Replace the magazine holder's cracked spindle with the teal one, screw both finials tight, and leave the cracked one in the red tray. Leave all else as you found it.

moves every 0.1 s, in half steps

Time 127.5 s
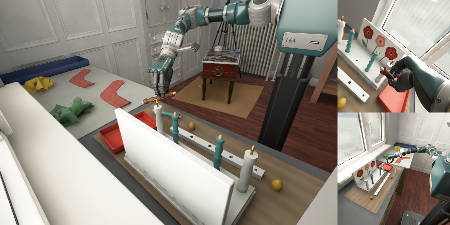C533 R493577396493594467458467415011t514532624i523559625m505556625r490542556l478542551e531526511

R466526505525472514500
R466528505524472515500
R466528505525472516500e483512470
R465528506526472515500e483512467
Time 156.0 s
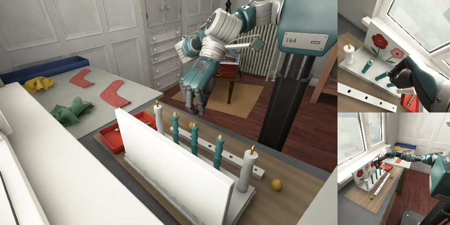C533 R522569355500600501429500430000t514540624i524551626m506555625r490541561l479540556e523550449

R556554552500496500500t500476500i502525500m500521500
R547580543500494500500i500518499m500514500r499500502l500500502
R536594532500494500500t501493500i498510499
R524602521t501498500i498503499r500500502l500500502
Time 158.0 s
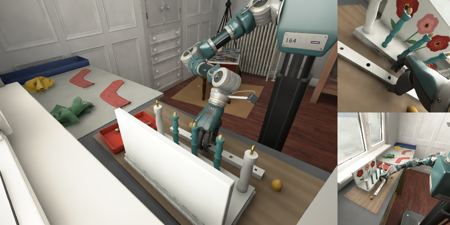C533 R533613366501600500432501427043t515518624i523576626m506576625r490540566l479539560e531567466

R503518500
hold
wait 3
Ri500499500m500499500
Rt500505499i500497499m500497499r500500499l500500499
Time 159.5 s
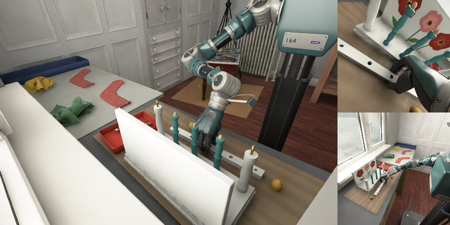C533 R533615365501600500432501427027t515524625i523565626m506565626r490540566l479539560e531568466

Rt500503499i500499499m500499499r500500499
Rt501511498i500498499m500498499r500500498l500501498
Rt501517496i499496498m500497498r500500497l501500497
Ri499494499m500494498r500500497l501501497
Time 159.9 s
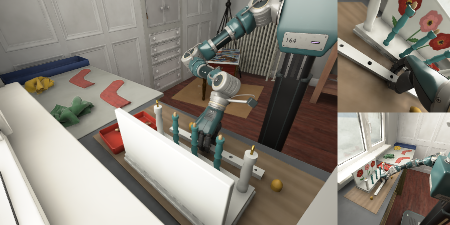C533 R533615366501600500432501427024t515526624i523565625m506565625r490540564l479539558e531568466

Ri499493498m500493497r500500497l501501497
Rt501513497i499492498r500500497
Rr500500497l500500498
Rr500500497l500500498
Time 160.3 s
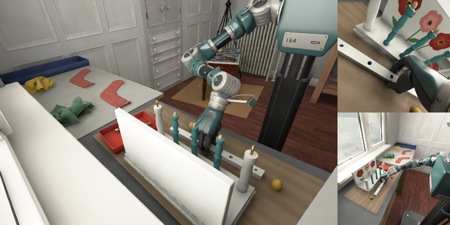C533 R533615365501600500432501427024t515526624i523564625m507565625r490540561l479540555e531568466

R503494500
R503474500m499493498r500501497l500501498
R503448500
R500420497e480470487
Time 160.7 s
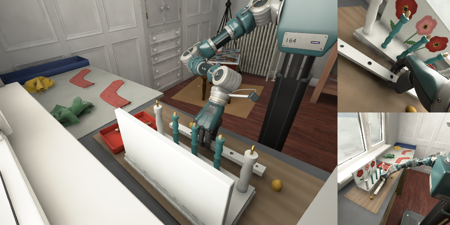C533 R533608366500600500432501427024t515526624i523564625m506565625r490541558l478541552e530567465

R499402494500502500500r500501499l500501498e477464480
R498392493500504500500e476462475
R498390493500504500500e478462469
R496390492502504501500r499501499e479460464
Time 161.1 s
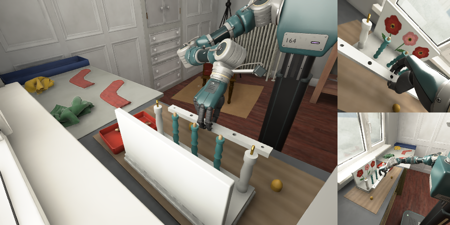C533 R531587364500600500430500429024t515526624i523564625m506564625r490542557l478542551e526559461

R492392487503504502500e481458458
R484396478505504504500e483452447
R473404470506502505500
R457432455506502505500
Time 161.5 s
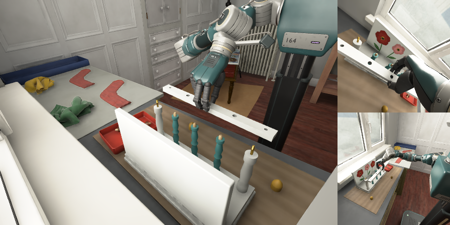C533 R526566359497600504428501430024t515526624i523564625m506564625r490542556l478542551e522550450

R447462445
R451486448
R463498462
R482502481
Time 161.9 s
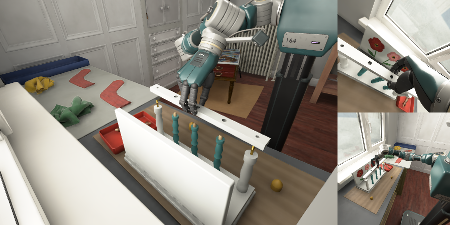C533 R517564350497600505428501431024t515526624i523564625m506564625r490542556l478542551e522546442

hold
R503498500
hold
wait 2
R504506501
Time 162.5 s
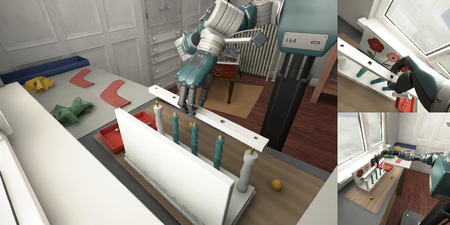C533 R516564349496600505428501431024t515526624i523564625m506564625r490542556l478542551e523546441

R504514501
R504516501
R503512500
R503506500
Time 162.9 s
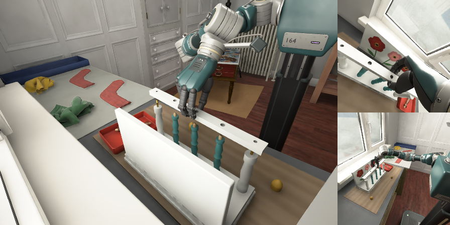C533 R517567349496600505428501431024t515526624i523564625m506564625r490542556l478542551e523547442

R503502500
hold
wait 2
R502504501498498499500
R502510501497498498500
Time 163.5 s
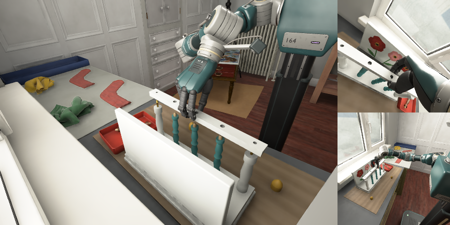C533 R516568349497600504428501430024t515526624i523564625m506564625r490542556l478542551e523548442

R502514501495500496500
R500510500495500496500
R500506500
hold
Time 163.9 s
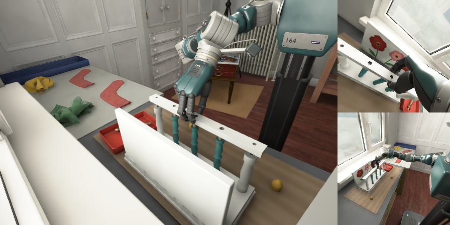C533 R516570349499600502429501430024t515526624i523564625m506564625r490542556l478542551e523550444

hold
hold
R503504502498500499500
R503508502
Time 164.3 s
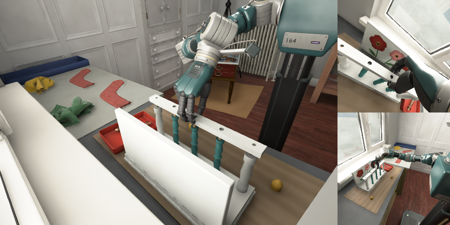C533 R516571349500600501429501430024t515526624i523564625m506564625r490542556l478542551e523550445

R503512500
R504512498
R503510500
hold
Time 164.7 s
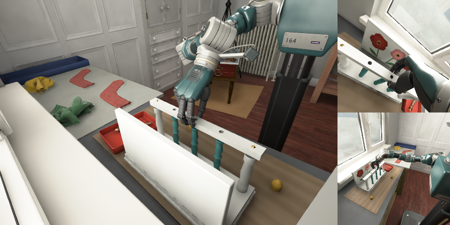C533 R516573349500600501429500430024t515526624i523564625m506564625r490542556l478542551e524551445

hold
R503504500
R504510501498500499500
R504514501
